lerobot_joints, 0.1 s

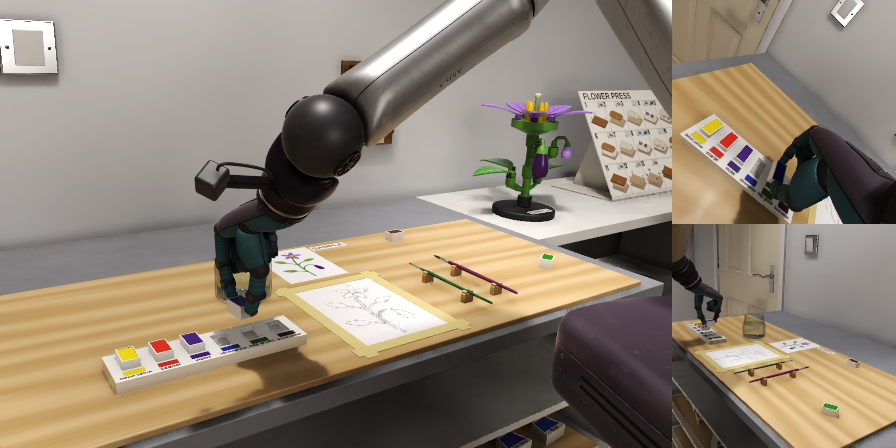R joints -18 51 60 108 78 -55 -77, 350 439 74, 3 2 -100, 88 48 4, 14, tips 15 26 124, 15 66 125, 6 45 62, -10 43 56, -22 42 51. Torso joints 696. Base. Camera -306 469 359, 94 -20 -28, -19 -98 4
{"j1.pos": -17.9, "j2.pos": 50.9, "j3.pos": 60.3, "j4.pos": 107.8, "j5.pos": 77.6, "j6.pos": -55.3, "j7.pos": -76.5, "grip.pos": 15, "thumb_x.pos": 14.8, "thumb_y.pos": 26.1, "thumb_z.pos": 124.0, "index_x.pos": 15.5, "index_y.pos": 66.4, "index_z.pos": 125.0, "middle_x.pos": 6.2, "middle_y.pos": 44.6, "middle_z.pos": 62.4, "ring_x.pos": -10.0, "ring_y.pos": 43.2, "ring_z.pos": 55.7, "little_x.pos": -22.0, "little_y.pos": 42.2, "little_z.pos": 50.9, "t1.pos": 696.3, "forward.pos": 0.0, "left.pos": 0.0, "turn_left.pos": 0.0}

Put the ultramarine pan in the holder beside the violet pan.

{"j1.pos": -24.7, "j2.pos": 54.5, "j3.pos": 57.3, "j4.pos": 103.0, "j5.pos": 77.6, "j6.pos": -60.7, "j7.pos": -71.0, "grip.pos": 0, "thumb_x.pos": 15.9, "thumb_y.pos": 36.1, "thumb_z.pos": 121.8, "index_x.pos": 16.7, "index_y.pos": 56.5, "index_z.pos": 122.6, "middle_x.pos": 6.2, "middle_y.pos": 44.6, "middle_z.pos": 62.3, "ring_x.pos": -10.3, "ring_y.pos": 42.6, "ring_z.pos": 55.6, "little_x.pos": -21.5, "little_y.pos": 41.8, "little_z.pos": 50.9, "t1.pos": 696.3, "forward.pos": -0.2, "left.pos": -0.1, "turn_left.pos": 0.0}
